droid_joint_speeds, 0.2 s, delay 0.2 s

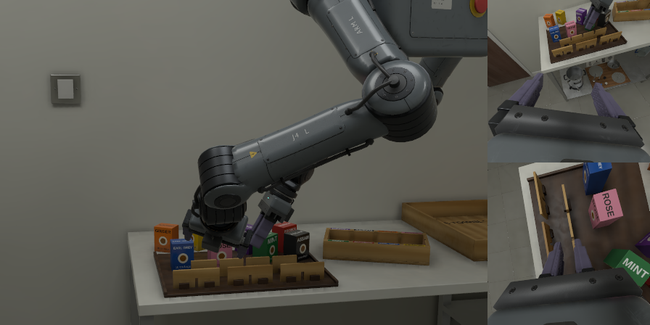R joints 43 13 -90 70 -30 -23 -128, 424 88 99, 18 47 -87, 93 -36 0, 24. L joints -54 -2 46 109 -66 8 154, 146 357 205, 74 -37 -56, -59 -75 -30, 94. Torso joints 668. Base. Camera -947 981 568, 84 -52 -17, -53 -85 1

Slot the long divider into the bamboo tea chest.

[-0.01, 0.00, 0.00, -0.01, 0.01, 0.00, -0.01, 0.75, 0.00, 0.00, 0.00, -0.01, 0.00, 0.00, -0.01, 0.00, 0.004, 0.000, 0.000, 0.00]
